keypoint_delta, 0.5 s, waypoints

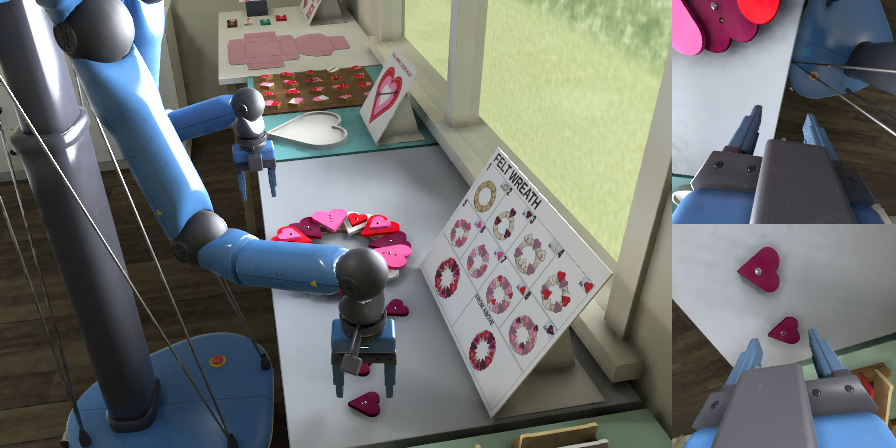R 14 750 708, 0 100 0, 100 0 -4, 68. L -218 728 1323, 0 100 0, -98 0 -18, 61. Base. Camera 795, -2 53 85, 100 4 0

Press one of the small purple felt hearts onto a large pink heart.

R499529500524500500476500502 L500500500500500500500500499 B500500500
